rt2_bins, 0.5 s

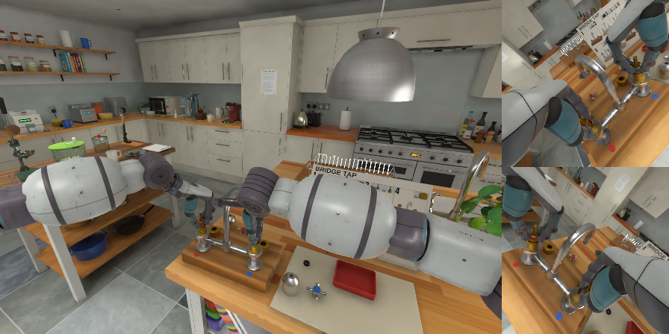R 681 246 162, 0 0 -100, 96 29 0, 9, tips 21 42 153, 31 71 155, 6 72 154. L 684 442 159, 0 0 -100, -95 32 0, 12, tips 21 -41 153, 30 -73 154, 6 -72 154. Base. Head 23 22. Camera 166 36 618, 85 36 -38, 39 -92 0

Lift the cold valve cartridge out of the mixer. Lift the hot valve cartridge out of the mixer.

0 128 128 128 128 128 128 255 128 128 128 128 128 128 128 128 128 128 128 128 128 128 128 255 128 125 127 128 131 128 128 131 127 128 128 128 128 128
